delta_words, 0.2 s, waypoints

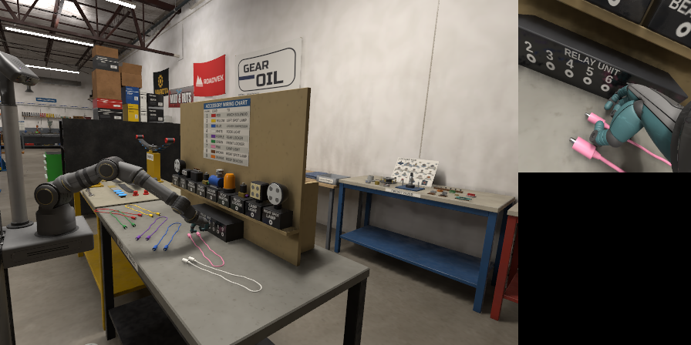R -267 483 1239, -20 91 35, 87 0 49, 15, tips 14 20 90, 14 59 92, 5 37 62. Base. Camera 1383, 1 15 99, 100 -4 0

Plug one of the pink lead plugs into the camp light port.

R left 2 down 20 away 3 tipaway 0 open 1t500500500i499500499m500500500 B500500500
